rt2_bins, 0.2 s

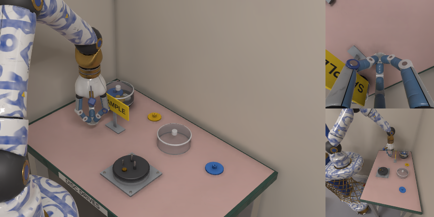R 502 194 57, -1 0 -100, -28 96 0, 7, tips 0 -12 146, 10 6 146, -9 5 146. Base. Camera -305 -636 939, 65 47 -59, 60 -80 3

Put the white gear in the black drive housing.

0 126 123 145 128 128 137 255 128 128 128 128 128 128 127 128 129 128 128 128
